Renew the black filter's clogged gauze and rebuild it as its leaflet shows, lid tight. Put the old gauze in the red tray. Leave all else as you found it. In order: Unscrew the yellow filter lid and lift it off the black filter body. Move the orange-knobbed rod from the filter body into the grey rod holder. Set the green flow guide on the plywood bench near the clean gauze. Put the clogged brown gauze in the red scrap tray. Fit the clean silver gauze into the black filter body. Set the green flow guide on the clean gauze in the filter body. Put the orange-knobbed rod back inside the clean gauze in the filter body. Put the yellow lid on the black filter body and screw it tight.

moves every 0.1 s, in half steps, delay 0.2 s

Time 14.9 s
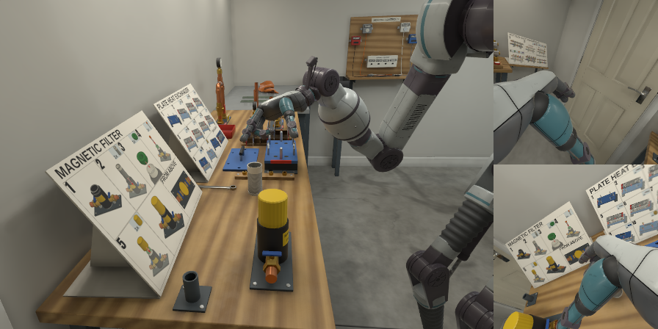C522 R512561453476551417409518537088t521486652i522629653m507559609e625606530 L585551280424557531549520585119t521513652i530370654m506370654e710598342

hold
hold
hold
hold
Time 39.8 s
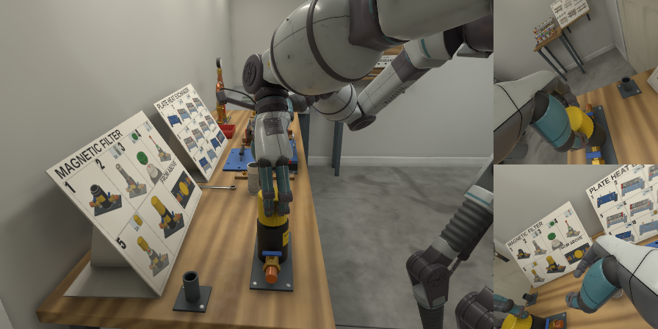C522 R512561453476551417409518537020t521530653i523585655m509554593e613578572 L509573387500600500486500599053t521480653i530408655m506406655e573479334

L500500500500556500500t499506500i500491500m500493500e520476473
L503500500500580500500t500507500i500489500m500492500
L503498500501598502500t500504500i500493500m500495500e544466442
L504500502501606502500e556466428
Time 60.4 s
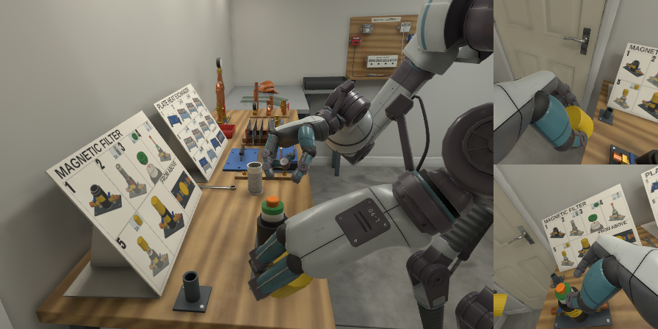C522 R517566404475557422405500531020t521530653i523585655m509554593e596597528 L512565329471578556588499547050t522478653i530408654m506406654e652484275

hold
hold
R487508480
R476518458
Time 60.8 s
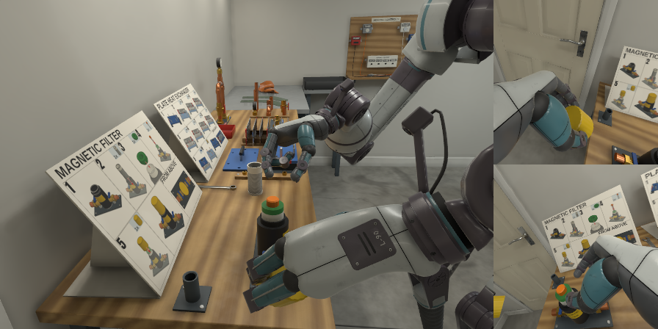C522 R517567404475557422405500531020t521530653i523585655m509554593e596597528 L512566328471577557589500546050t522478653i530408654m506406654e653485275

R471524444
R474524445e485506454
R482520459e490504467
R492518476e498504481
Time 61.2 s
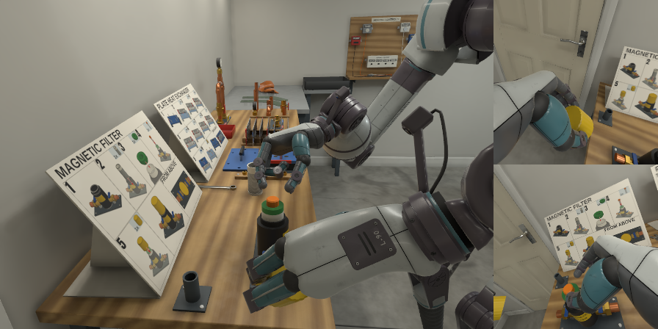C522 R512571394475557422405500531020t521530653i523585655m509554593e593598519 L512566328471577557589500546050t522478653i530408654m506406654e653485275

R500510490
Lt500481497
hold
hold
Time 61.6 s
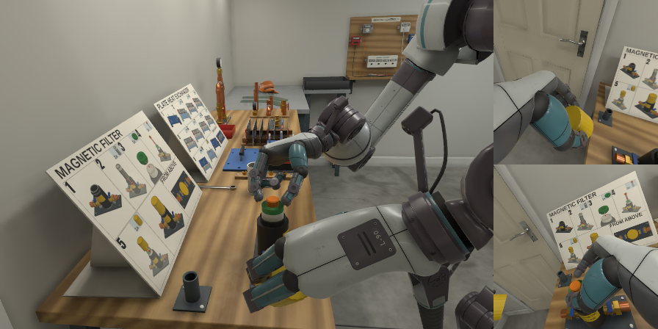C522 R511574391475557422405500531020t521530653i523585655m509554593e593599517 L512566328471577557589500546050t522478653i530408654m506406654e653485275

hold
R498502501
R498504501
R500506500
R500506500
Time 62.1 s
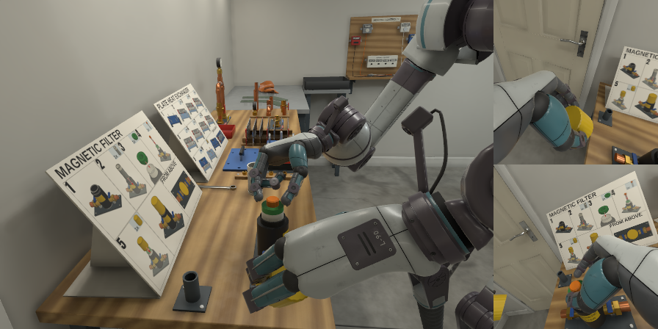C522 R510574391475557422405500531020t521530653i523585655m509554593e594599517 L512566328471577557589500546050t521477653i530408654m506406654e653485275

R500506500
R500506500 Lt502482497m500507499
R500508500
R500508500
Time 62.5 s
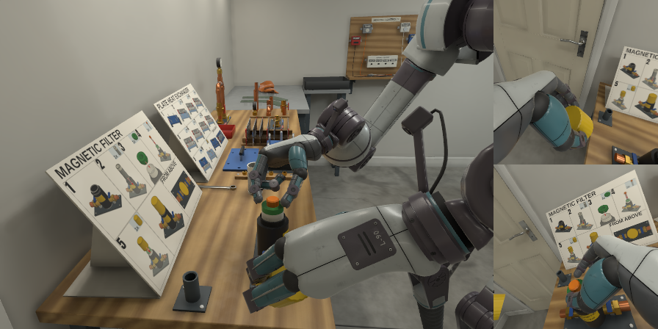C522 R510575391475557422405500531020t521530653i523585655m509554593e594599517 L512566328471577557589500546050t521477653i530408654m506406654e653485275

R500498500t499501500
Rt498501500
Rt497501500
hold
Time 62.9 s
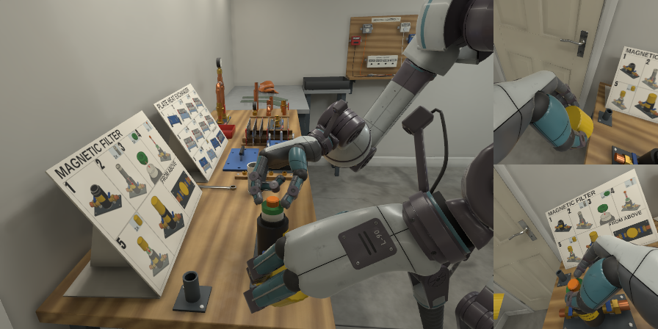C522 R511575391475557422405500531019t523530653i523585655m509554593e594599517 L512566328471577557589500546050t521477653i530408654m505406655e653485275

hold
Rt499500500
hold
R500500500
R500498500
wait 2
Rt499501500
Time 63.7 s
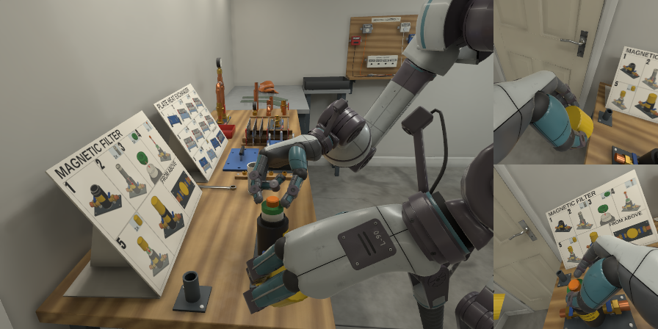C522 R511575391475557422405500531019t521530653i523585655m509554593e594599517 L512566328471577557589500546050t521477653i530408654m505406655e653485275

Rt500504500i500496500
Rt500508500i500493500
Rt500511500i501490500
Rt500505500i501495500
Rt500501500i500499500
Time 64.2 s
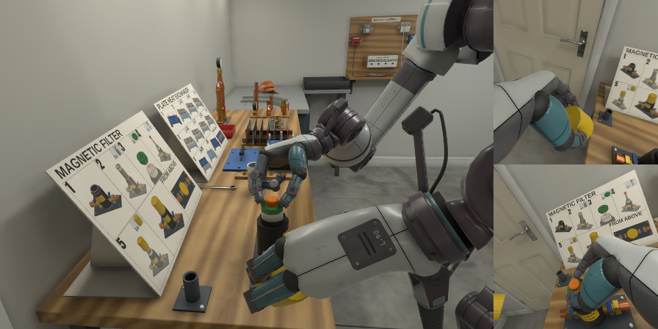C522 R511575391475557422405500531014t521533653i523582655m509554593e594599517 L512566328471577557589500546050t521477653i530408654m505406655e653485275

Rt500504498i501496498m500500499
Rt500507498i501492498m500499496
Ri501493498
Rm500500496
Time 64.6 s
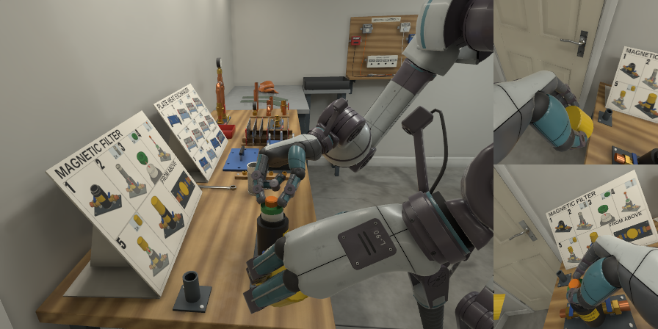C522 R510575391475557422405500531010t522536654i523580655m509554593e594599517 L512566328471577557589500546050t521477653i530408654m505406655e653485275

Rt499504499i500496499m500500496
Rt499503499i500497499m500500496
Rm500500497
Rm500501498
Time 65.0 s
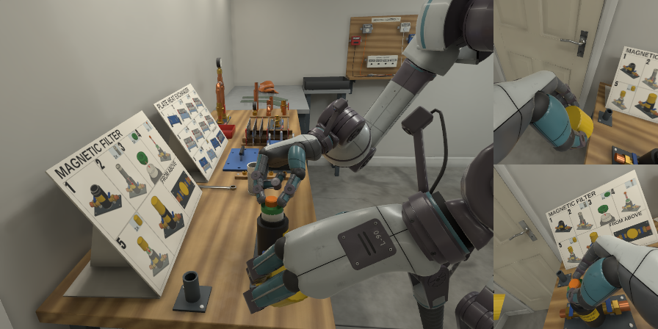C522 R510575391475557422405500531009t522537653i523579655m509554588e594599517 L512566328471577557589500546050t521477653i530408654m505406655e653485275

R500494500
R500484500
R500466500
R500448500e472488486
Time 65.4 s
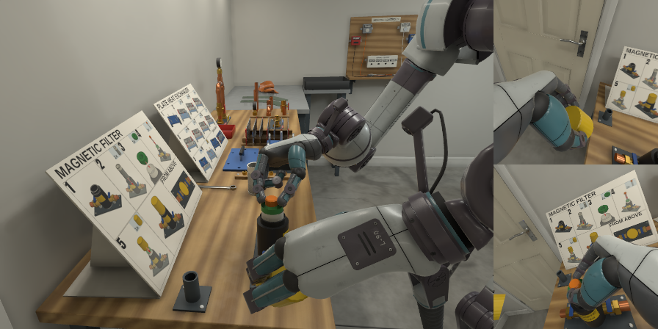C522 R510573391475557422405500531010t521537653i523579655m509555584e594599516 L512566328471577557589500546050t521477653i530408654m505406655e653485275

R500434500e462484483
R500430500t502504499i501495499e460482480
R500430500t502505499e461480474
R499432498500502500500t502506499i501494499m500500498e461480472
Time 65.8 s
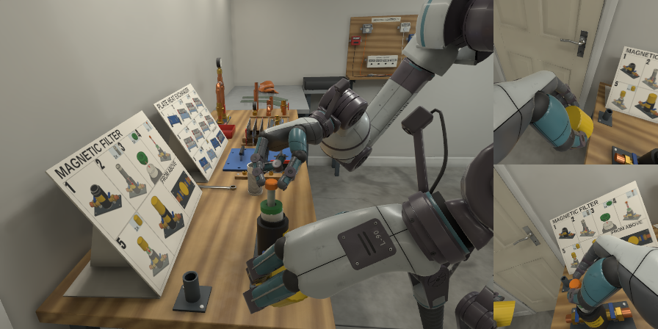C522 R510563391475557422405500531010t521537653i523579655m509555584e589597514 L512566328471577557589500546050t521477653i530408654m505406655e653485275

R486444488500508500500i501493499m500501497
R468460474500518500500t501507499m500500497
R450478460500528500500i501493498m500501497
R440490450500534500500e466480408
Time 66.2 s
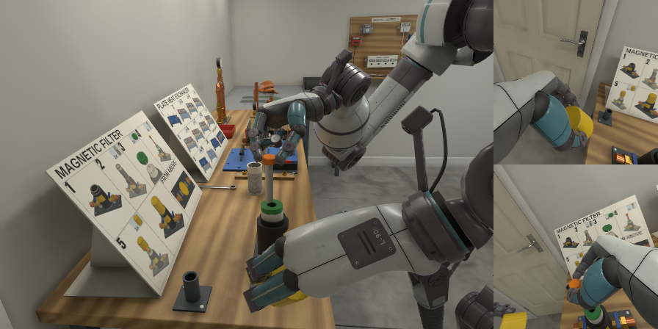C522 R508551390472557423406500534010t522537653i524579655m509555582e582594507 L512566328471577557589500546050t521477653i530408654m505406655e653485275

R435502444500538500500m500501498e441456432
R434510445501540502500e428442444
R436524451501538502500e453456438
R441540452500534500500e485480426
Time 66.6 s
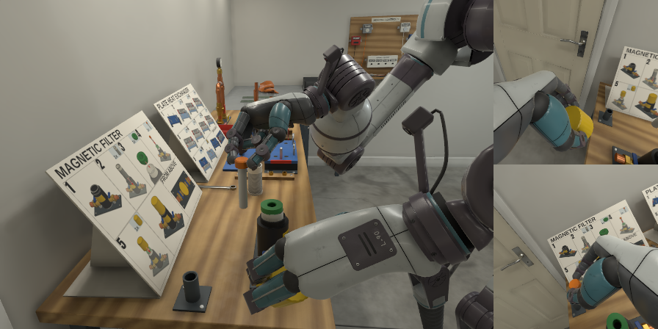C522 R493550379452557434419500559010t522537653i524578655m509556579e570586488 L512566328471577557589500546050t521477653i530408654m505406655e653485275

R444550452500532500500e503490420
R447558452500532500500e506490418
R448556457500530503500e507486422
R453558460500526500500e507486430
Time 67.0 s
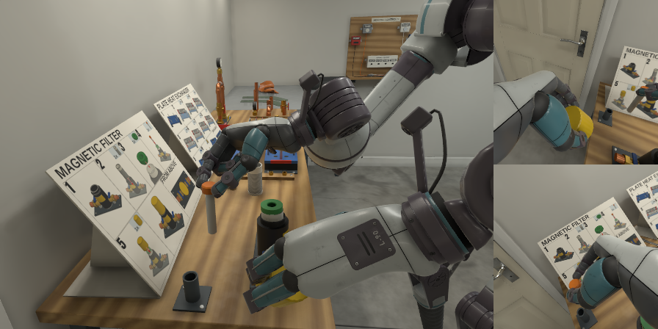C522 R480559370438558447435500576010t522537653i524578655m509556579e568582472 L512566328471577557589500546050t521477653i530408654m505406655e653485275

R467550472500520500500e506490448
R481540484500512500500
R494526495
hold
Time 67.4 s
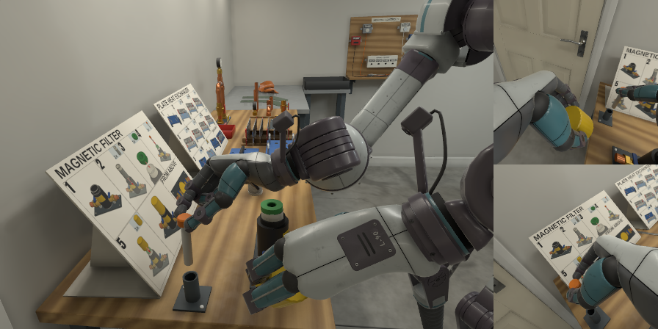C522 R473569364431557456447500585010t522537653i524578655m509556579e569580462 L512566328471577557589500546050t521477653i530408654m505406655e653485275

hold
hold
hold
R500502497
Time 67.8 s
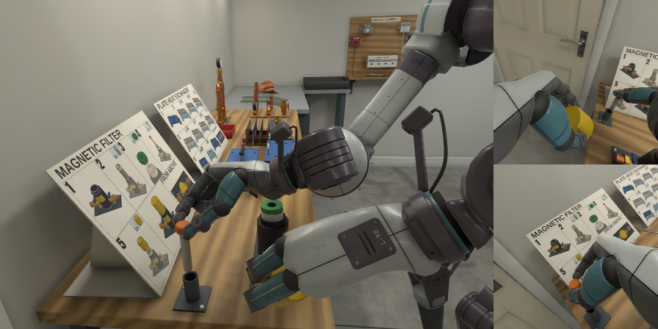C522 R473571364430557457448500585010t522537653i524578655m509556579e570580460 L512566328471577557589500546050t521477653i530408654m505406655e653485275

R502504496
R504506495
R504506495
R502508496
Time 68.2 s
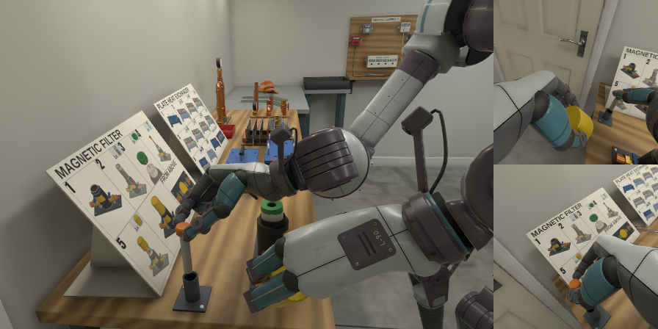C522 R473572363430558457448500585010t522537653i524578655m509556579e570580460 L512566328471577557589500546050t521477653i530408654m505406655e653485275

R502510499
R502510499
R500510500
R500510500
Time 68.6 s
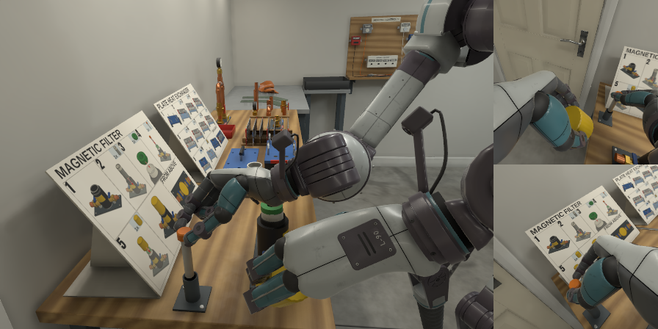C522 R473574363430558457448500585010t522537653i524578655m509556579e571581460 L512566328471577557589500546050t521477653i530408654m505406655e653485275

R501512502
R500510500
R500512500
R500510500
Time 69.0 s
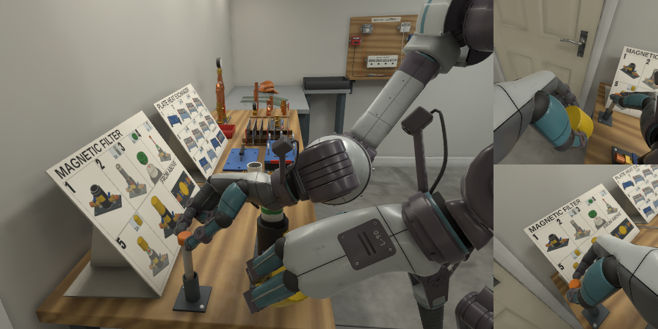C522 R473576363430558457447500585010t522537653i524578655m509556579e571581460 L512566328471577557589500546050t521477653i530408654m505406655e653485275

R503512500 Lt502483497i499509498m501507498
R501510502
R500510500
R500510500 Lt501481497i500510499
